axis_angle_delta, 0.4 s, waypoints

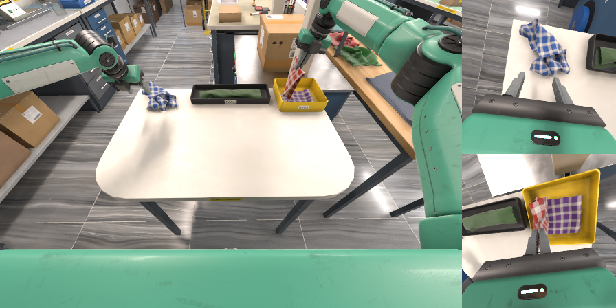R 835 -276 161, 12 21 -97, 1 -98 -21, 4. L 730 358 120, 50 1 -86, -1 -100 -1, 60. Base. Head 0 52. Camera 131 0 488, 61 0 -79, 0 -100 0

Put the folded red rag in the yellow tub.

right position: 0.1 -7.2 -7.2; rotation: 1.00 -0.01 -0.02 8.9; gripper: 0.6
left position: 0.0 0.0 0.0
base: 0.0 0.0 0.0
